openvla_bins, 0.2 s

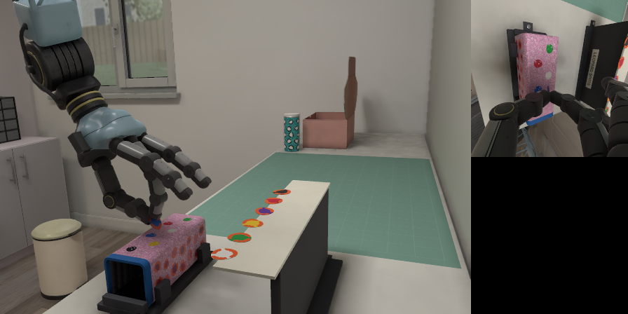R -139 83 635, 52 85 -2, 76 -48 -44, 0, tips 0 -10 175, 30 95 176, 0 7 177, -30 95 176. Camera 341, -4 -98 -22

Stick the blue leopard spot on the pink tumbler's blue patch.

128 128 128 129 128 128 0 128 128 128 128 128 128 128 128 128 128 128 128
